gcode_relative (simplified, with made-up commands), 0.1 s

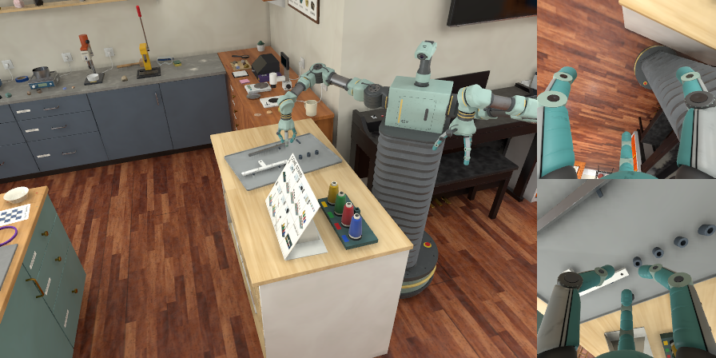R 164 -658 125, 0 0 -100, 14 99 0, 40, tips 0 -28 146, 24 14 146, -24 14 146. L 404 205 378, 0 0 -100, 0 -100 0, 142, tips 0 82 147, 71 -41 147, -71 -41 147. Base. Camera 1945 140 1232, -73 -38 -57, -43 90 -5

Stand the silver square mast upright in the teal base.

T1 G91 G1 X-10.2 Y-13.9 Z-2.3 A-0.3 B0.2 C-4.5 S40.0
